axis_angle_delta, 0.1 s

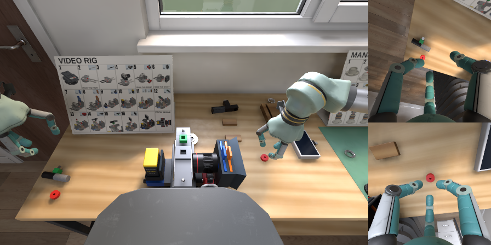R 411 -297 76, 0 0 -100, -65 -76 0, 33, tips 0 -25 147, 21 12 147, -21 12 147. L 359 395 190, 0 0 -100, 77 -64 0, 48, tips 0 54 146, 18 -11 146, -18 -11 147. Base. Head -1 49. Camera 103 0 566, 66 -1 -76, -1 -100 0

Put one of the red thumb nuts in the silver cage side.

right position: 0.0 -0.2 -2.8; rotation: -0.10 0.99 -0.09 0.3; gripper: 3.4; thumb: 0.0 0.0 0.0; index: 0.0 0.0 0.0; middle: -0.1 0.0 0.0
left position: 0.0 0.0 0.0; thumb: 0.0 0.0 0.0; index: 0.1 -0.1 0.1; middle: 0.0 0.0 0.0
base: 0.0 0.0 0.0
